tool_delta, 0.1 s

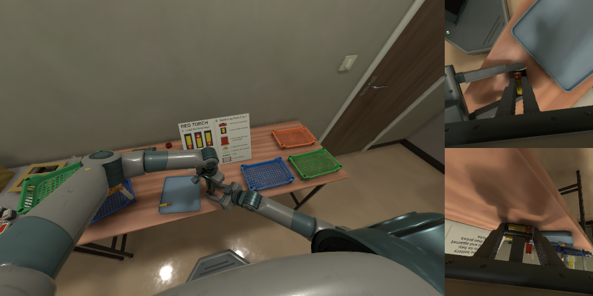R -59 756 355, -71 55 43, -52 0 -85, 62. L -58 733 354, -1 100 -4, -85 1 53, 13. Base. Camera 775, 0 75 66, 100 0 0

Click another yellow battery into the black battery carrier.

R498502500500499500490 L499500501501500500510 B500500500
